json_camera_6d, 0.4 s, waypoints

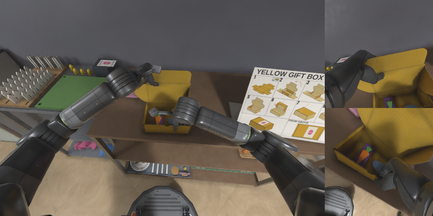R 60 88 604, 0 76 65, 3 -65 76, 0, tips 15 38 124, 20 50 125, 4 51 124, -12 50 122, -27 49 110. L -26 -120 573, 45 27 85, 13 92 -36, 16, tips 15 -31 124, 21 -62 125, 4 -63 126, -12 -63 122, -27 -65 109. Base. Head 0 49. Camera 1396, 0 -64 -77
{"right": {"position": [0.060, 0.088, 0.604], "rotation": [-0.999, -0.022, 0.024, 0.032, -0.652, 0.757], "gripper": 0.000, "thumb": [0.015, 0.038, 0.124], "index": [0.020, 0.050, 0.125], "middle": [0.004, 0.051, 0.124], "ring": [-0.012, 0.050, 0.122], "little": [-0.027, 0.049, 0.110]}, "left": {"position": [-0.026, -0.120, 0.573], "rotation": [0.884, -0.274, -0.379, 0.131, 0.922, -0.364], "gripper": 0.016, "thumb": [0.015, -0.031, 0.124], "index": [0.021, -0.062, 0.125], "middle": [0.004, -0.063, 0.126], "ring": [-0.012, -0.063, 0.122], "little": [-0.027, -0.065, 0.109]}, "base": [0.000, 0.000, 0.000], "head": [0.006, 0.854]}

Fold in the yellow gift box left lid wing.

{"right": {"position": [0.060, 0.092, 0.608], "rotation": [-0.999, -0.023, 0.026, 0.035, -0.648, 0.761], "gripper": 0.000, "thumb": [0.018, 0.063, 0.113], "index": [0.020, 0.040, 0.120], "middle": [0.004, 0.047, 0.123], "ring": [-0.012, 0.047, 0.120], "little": [-0.027, 0.049, 0.110]}, "left": {"position": [-0.026, -0.138, 0.586], "rotation": [0.879, -0.217, -0.425, 0.179, 0.975, -0.128], "gripper": 0.005, "thumb": [0.015, -0.031, 0.124], "index": [0.021, -0.062, 0.125], "middle": [0.004, -0.063, 0.126], "ring": [-0.012, -0.063, 0.122], "little": [-0.027, -0.065, 0.109]}, "base": [0.000, 0.000, 0.000], "head": [0.004, 0.852]}
